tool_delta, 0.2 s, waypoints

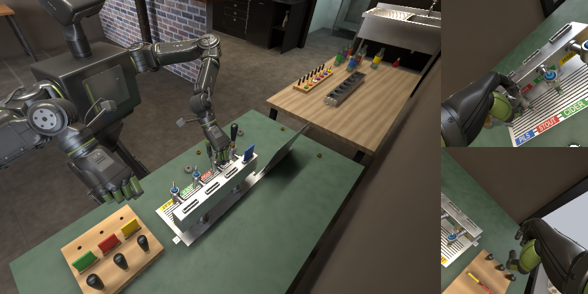R -212 453 310, 1 100 0, 86 -1 -51, 15, tips 17 26 106, 17 68 108, 6 43 74, -10 41 66, -22 39 59. L 1 624 591, 0 100 0, -67 0 75, 34, tips 17 -21 124, 24 -70 125, 6 -70 125, -10 -40 60, -21 -40 54. Base. Camera 1590, 2 69 73, 100 -3 0

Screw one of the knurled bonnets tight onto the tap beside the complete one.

R500501500500500499501t501500501i500500500m500500499r500500500l500500500 L497498498501500535487t499499500r500500501l500500501 B500500500
